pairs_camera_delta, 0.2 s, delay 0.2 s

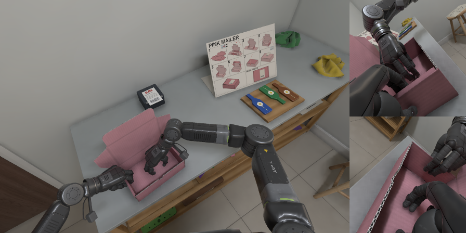R -71 227 842, 7 61 79, -85 46 -28, 40, tips 15 20 123, 23 75 125, 6 75 125, -10 41 65, -21 39 59. L -192 272 782, 33 41 85, -74 68 -4, 7, tips 15 -33 123, 22 -55 122, 6 -55 121, -10 -44 58, -22 -41 52. Base. Camera 1561, -8 -62 -78

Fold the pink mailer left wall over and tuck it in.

R: position x=+3 y=+6 z=+7 rotation rx=-0.1 ry=+0.2 rz=-0.2 grip=+4 thumb thumb_x=+0 thumb_y=-3 thumb_z=+1 index index_x=+0 index_y=+1 index_z=+1 middle middle_x=+0 middle_y=+2 middle_z=+1 ring ring_x=+0 ring_y=+0 ring_z=-1 little little_x=+0 little_y=+0 little_z=+0 | L: position x=+0 y=-1 z=-3 rotation rx=-0.4 ry=+0.5 rz=-1.0 grip=-7 thumb thumb_x=+4 thumb_y=-35 thumb_z=-15 index index_x=-1 index_y=+11 index_z=-3 middle middle_x=+0 middle_y=+10 middle_z=-3 ring ring_x=+0 ring_y=+1 ring_z=-1 little little_x=+0 little_y=+0 little_z=+0 | base forward=+0 left=+0 turn_left=+0.0
